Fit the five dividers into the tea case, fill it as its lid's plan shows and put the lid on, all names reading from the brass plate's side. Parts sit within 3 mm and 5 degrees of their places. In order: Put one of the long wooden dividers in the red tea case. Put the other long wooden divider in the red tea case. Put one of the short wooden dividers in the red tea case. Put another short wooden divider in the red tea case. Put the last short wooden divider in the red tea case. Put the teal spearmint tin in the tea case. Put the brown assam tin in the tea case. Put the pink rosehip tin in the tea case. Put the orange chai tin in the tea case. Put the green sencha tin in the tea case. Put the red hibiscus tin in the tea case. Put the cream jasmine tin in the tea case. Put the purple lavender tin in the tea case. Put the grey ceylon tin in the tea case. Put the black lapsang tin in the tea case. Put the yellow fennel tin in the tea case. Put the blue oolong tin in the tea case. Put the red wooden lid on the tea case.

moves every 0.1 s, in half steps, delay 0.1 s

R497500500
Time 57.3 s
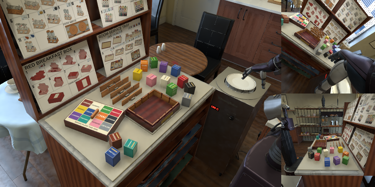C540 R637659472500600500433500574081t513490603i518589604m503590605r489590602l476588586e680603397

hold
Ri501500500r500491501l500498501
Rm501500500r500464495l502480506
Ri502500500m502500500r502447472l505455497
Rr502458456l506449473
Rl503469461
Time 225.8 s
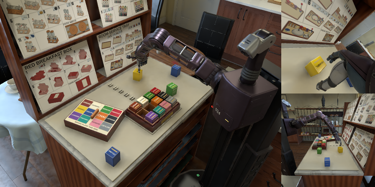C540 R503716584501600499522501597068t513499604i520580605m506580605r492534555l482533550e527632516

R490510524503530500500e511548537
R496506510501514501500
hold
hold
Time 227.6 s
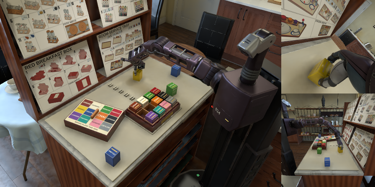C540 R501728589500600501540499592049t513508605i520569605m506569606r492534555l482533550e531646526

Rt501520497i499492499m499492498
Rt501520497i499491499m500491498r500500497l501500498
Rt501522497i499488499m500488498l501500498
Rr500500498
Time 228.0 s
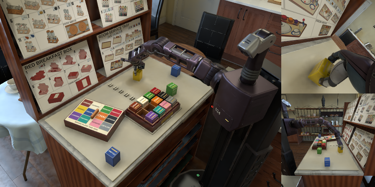C540 R501728589500600500540500592047t512510605i520569605m505569605r492534552l483533547e531646526

Rr500500498l500500498
Rt502522496r500500498l500500498
R503492497
R503478497r500500498l500500498e510486510
R501458499e520470517
R503440497e524458516
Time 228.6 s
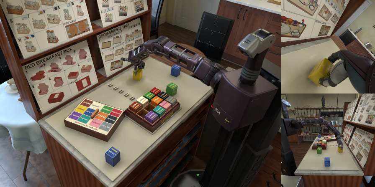C540 R501724589500600500540500592047t513510605i520569605m505569605r492533549l482533544e533642527

R503428497t501522496r499501499l500501499
R501420496
R501426496
R500444497
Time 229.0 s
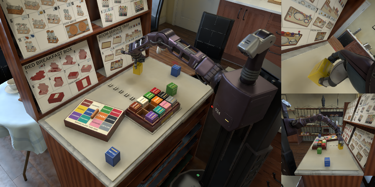C540 R501711589499600500540500592047t513510605i520569605m505569605r491534548l482534543e537630528

R503466497r500501499l500501499
hold
hold
hold
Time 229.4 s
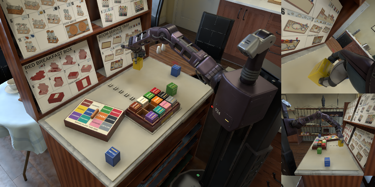C540 R501705589500600500540500592047t513510605i520569605m505569605r491535547l482535543e538628527

R501498499
B500500501
B502500508
B506501520
B511503535
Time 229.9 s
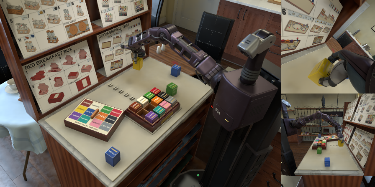C540 R499705587500600500539500592047t513510605i520569605m505569605r491535547l482535543e535628525

Rt500522496r500501500 B514504548
B517504559
B520505567
B521505572
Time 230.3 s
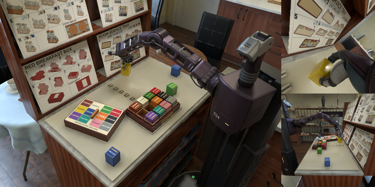C540 R474705562500600500524500597047t512510604i520569605m505569605r492536547l482535543e518628504

B521505573
B521506573
B520506568
B517504559
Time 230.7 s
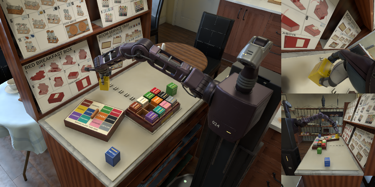C540 R445705520500600500503500600047t512510604i520569605m505569605r492536547l482535543e501628474

B514503548
B511502536
B507502523
hold
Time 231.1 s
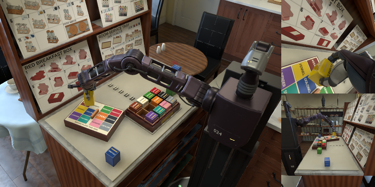C540 R433705492500600501489499599047t512510604i520569605m505569605r492536547l482535543e495628457

hold
hold
hold
hold
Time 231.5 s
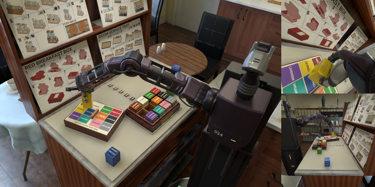C540 R433705491500600500489500599047t512510604i520569605m505569605r492536547l482535543e495628457

hold
hold
hold
R507498507500490500500
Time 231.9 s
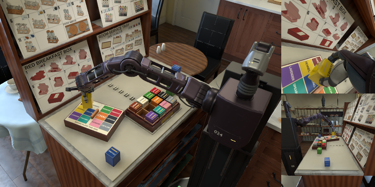C540 R433705491500600500489500599047t512510604i520569605m505569605r492536547l482535543e495628457

R511498517500476500500
R519496526500460500500
R528496532500446500500
R535498533500436500500
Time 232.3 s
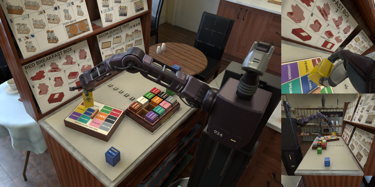C540 R435705495500600500468500595047t512510604i520569605m505569605r492536547l482535543e500621461

R542498529500432500500
R551498523500432500500
R556498518500432500500
R563500511500432500500e502484476
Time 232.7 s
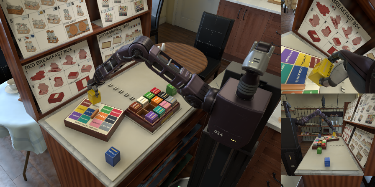C540 R444705502500600500427500568047t512510604i520569605m505569605r492536547l482535543e506613466

R571500504500430500500t502522496m500488497e496492476
R576498496499432501500e507492502
R585498490499430501500e517490523
R592500486499432499500
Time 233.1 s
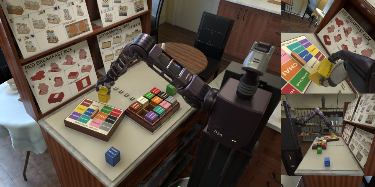C540 R459705503500600500403500524047t512510604i520569606m505569605r492536547l482535543e507611464

R597500479499432499500
R604502472499430499500
R609502467499430499500
R614502462499432499500e511498520
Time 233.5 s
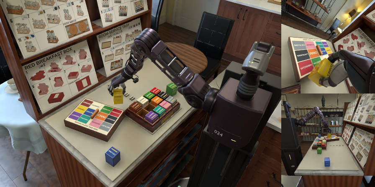C540 R480705499500600501403500474047t512510604i520569606m505569605r492536547l482535543e512608469

R615502458499434499500
R604504458497442497500
R586506462497452497500
R564506471499466499500
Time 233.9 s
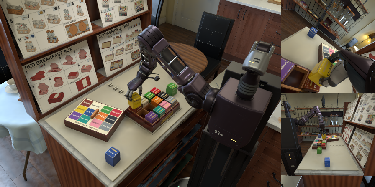C540 R504705491499600500426500432047t512510604i520569606m505569605r492536547l482535543e514607472

R544508480500478497500
R521506488500488497500
R507502493
hold
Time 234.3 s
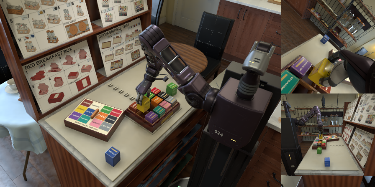C540 R510706488500600500434500425047t512510604i520569606m505569605r492536547l482535543e514607473

hold
R500510500497500491500
R499520499496498482500
R496526499496498479500
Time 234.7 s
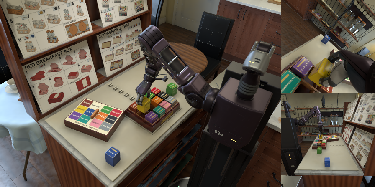C540 R510709488509600498435504424047t512510604i520569606m505569605r492536547l482535543e512610473

R493526498496500482500
R496524499
R496520499500500497500
R492518497
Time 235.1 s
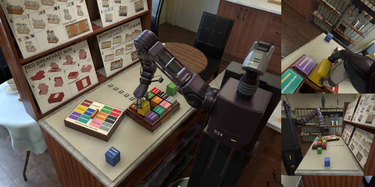C540 R509714488515599497435507424047t512510604i520569606m505569605r492536547l482535543e509614474

R490518496501500501500
R499518496503500509500
R513520496503500517500
R518526496502500520500
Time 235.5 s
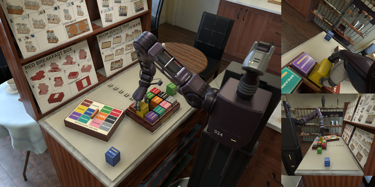C540 R509718488509600498435505424047t512510605i520569606m505569605r492536547l482535543e510617477

R516532496503500517500
R509534497
R503530497
R500520497501500501500
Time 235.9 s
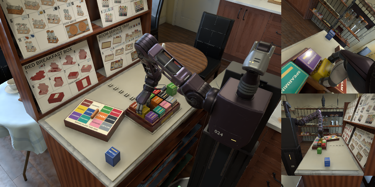C540 R510725488502600499434500424047t512510605i520569606m505569605r492536547l482535543e510623482

R500510497
hold
hold
Rt502517498i500491499m499491498
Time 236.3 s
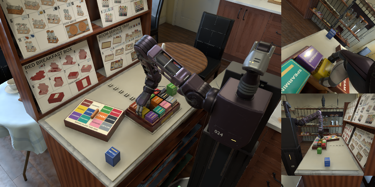C540 R510726488501600499435500424049t512508605i520570606m505570605r492536547l482535543e509624483

Rt501506500i500497500m500497500
Rt500499500i500501500m500501500
R503496497t500497500i500503500m500503500
R503480497t500495500i500505500m500505500
R499462493500498500500t500497500i500503500m500503500r500500501l500500501
R488450473500484500500t500492500i500508500m500508500r500499504
R477448450500468500500i500506500m500506500r500499503l500498504
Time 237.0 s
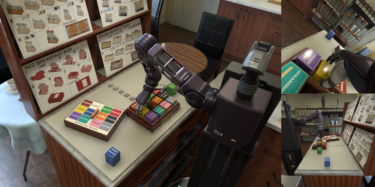C540 R509720486501600499438500422060t512503605i520576606m505575605r492535549l481535543e511617479

R460464424500450500500r500497503l501497504e495458446
R449484407500438500500t500499500r500498503l501499504e485476445
R445496397500432500500r500499503l501500503e481488446
R445498397499432501500e480496447
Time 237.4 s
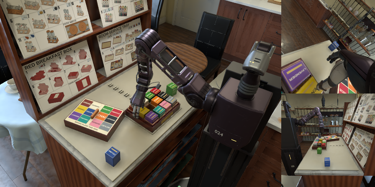C540 R501715471502600500469501405068t512499605i520580606m505580605r492533552l482533548e509610468

R447498396499430501500r500500502e474504444
R448498397499432501500l500500501e471510439
R448500397499432501500l500500501e470516434
R447500396499432501500r500501501
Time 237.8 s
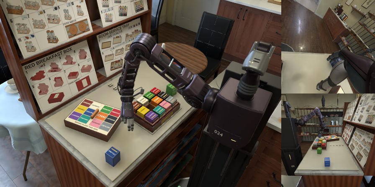C540 R490715450501600501519500402068t512499605i520580606m505580605r492533555l482533549e503612454

R447500396497432500500e471530447
R448500400497432500500e474536464
R453502412499440501500e475540474
R462504426499452501500e476542478
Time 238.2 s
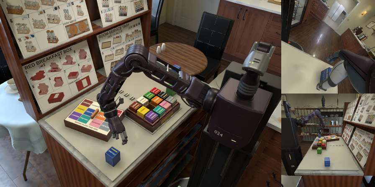C540 R479716428501600501564500423068t512499605i520580606m505580605r492534555l482533550e498619444

R475510446499464501500e480540488
R485514464499478501500e484534498
R495508483499490501500
hold
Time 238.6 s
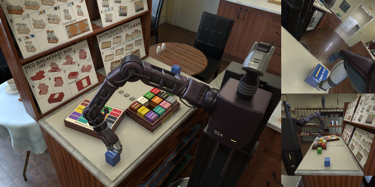C540 R473718418501600501580500440068t512499605i520580606m505580605r492534556l482533550e494625442

hold
hold
hold
R503500503
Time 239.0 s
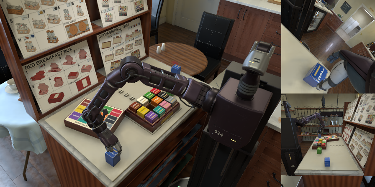C540 R473718418501600500580500441068t512499605i520580606m505580605r492534556l482533550e495625442

R503498503
hold
R503498500
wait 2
R503518500499500501500
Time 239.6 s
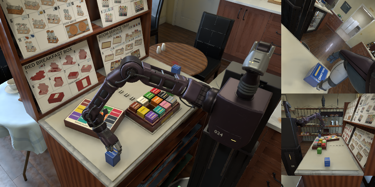C540 R473718418501600500580500440068t512499605i520580606m505580605r492534556l482533550e495625442

R503536500t501505500i500495500m500494500
R501538501t501511500i500489500m500488500
R501530501t500511500i500489500m500488500
R503518500t500509500i500491500m500495500
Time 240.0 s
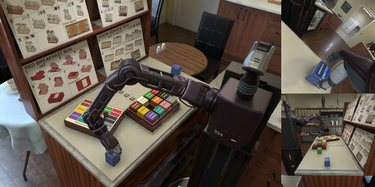C540 R473724419500600500580500441053t513506605i520572606m505571605r492534556l482533550e493630442

Rt500499500i500501500
Rt500506500i500497500m500496499r500500499
Rt501515498i499493499m500492498r500500497l500500498
Rt502522497i499490499m500490498
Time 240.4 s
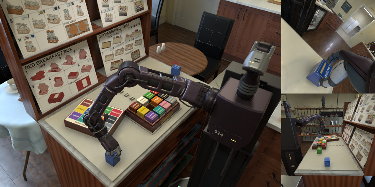C540 R473726419500600500580500441048t513508605i520569606m505569605r492534554l482533549e492631442

Rm500490498l501500498
Rt501522497i499488499m500487498r500500498l501501498
Rt501522496r500500498
R503496500r500500498l500500498
R503482500
R503462500r500500498l500500498
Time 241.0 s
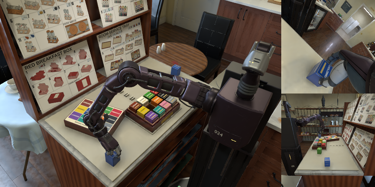C540 R473726419500600500580500440047t513509605i520568606m506568605r492534551l483533546e493630443

R503432500
R503414509501504501500
R501412544501516501500t502522496r500501498l500501499e533438535
R499428582500530500500e534450556
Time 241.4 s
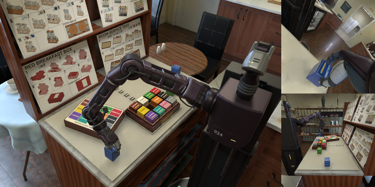C540 R473711420499600500579501439047t513509604i520568606m506568606r492534549l482534544e498618447

R502452609499540499500e533464571
R508476620499548499500e531478575
R513492623501552499500
R522498623501554499500r499501499l500501499
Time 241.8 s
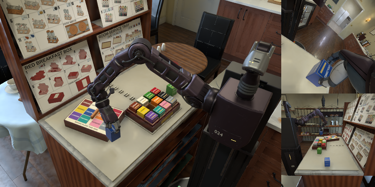C540 R473703443499600499556499417047t513509604i520568606m506568606r492535548l482534544e506612462

R532500619503556500500
R542500618503558500500
R555500614501562499500e540486547
R566500606501562499500e542486540
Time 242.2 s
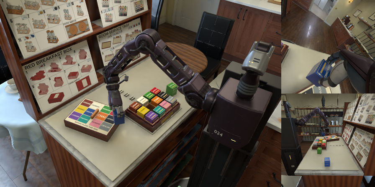C540 R480703469499600499518499402047t513509604i520568606m506568606r491535547l482535543e514609475

R578500595501562499500
R588498585501562499500
R599498574501562499500
R605500565501560499500
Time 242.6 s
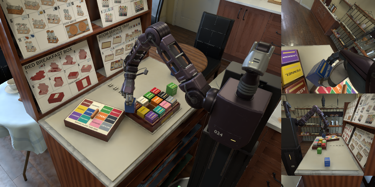C540 R497703489499600499472499404047t513509604i520568606m506568606r491535547l482535543e526605484

R600502548501552499500e541488522
R589504534501544499500e510496504
R565506521503532497500e489506497
R541506511503520497500t500522496r500501500e482510498
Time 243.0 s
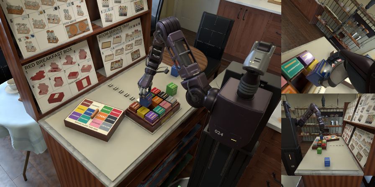C540 R517703499499600499439499421047t513509604i520568606m506568606r491535547l482535543e531603486

R521504502501510499500e486508500
hold
R503500497
hold
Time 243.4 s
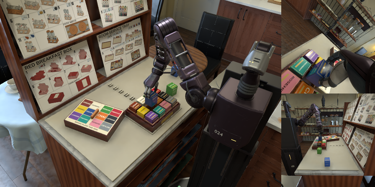C540 R521704500500600500434500425047t513509604i520568606m506568606r491536547l482535543e530604486

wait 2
R499498496
hold
R499498496
hold
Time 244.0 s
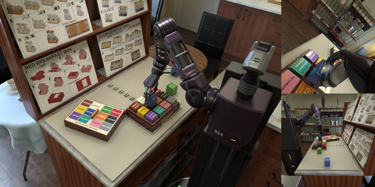C540 R520704500500600500434500425047t513509604i520568606m506568606r491536547l482535543e530604486

hold
hold
R497508494502498493500
R493516493502498484500
R489524494500500480500
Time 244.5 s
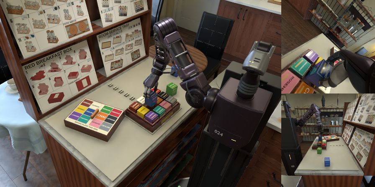C540 R520706500503600500435502424047t513509604i520568606m506568606r491536547l482535543e527605485

R487526496500500480500
R493526496502500487500
R496522496
R493518496
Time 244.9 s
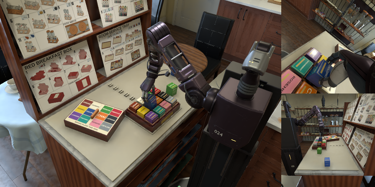C540 R518711499515599501435510425047t513509604i520568606m506568606r491536547l482535543e521610485

R490516496500500503500
R500516497500500511500
R513520499500500520500
R521528499500500523500
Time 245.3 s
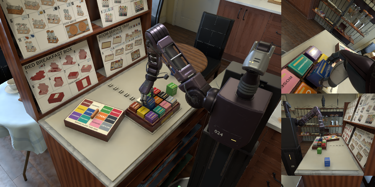C540 R517715499510600501435507425047t513509604i520568606m506568606r491536547l482535543e523612489

R521534499500500520500
R513526499500500511500t502523497i500490499m499488497
R503514497
hold
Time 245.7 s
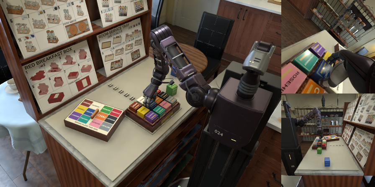C540 R520721500498600499434498425047t513509604i520568606m505568606r491536547l482535543e526617495

hold
hold
R503498497
hold
